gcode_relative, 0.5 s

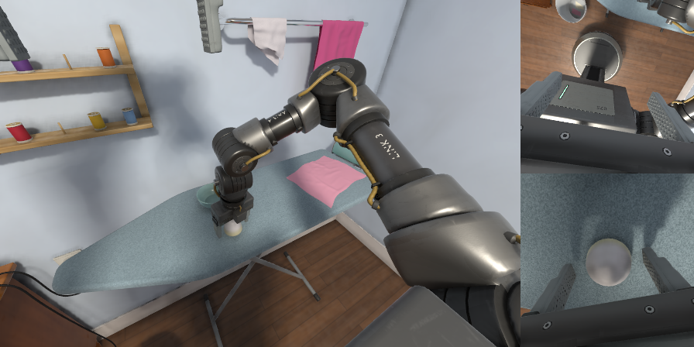R 518 -161 908, 17 3 -99, 18 -98 0, 86. L 314 -41 1390, 0 0 -100, 0 -100 0, 110. Camera 127 -43 1391, 71 -39 -58, -48 -88 0

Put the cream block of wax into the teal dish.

T1 G91 G1 X1.4 Y0.6 Z-7.6
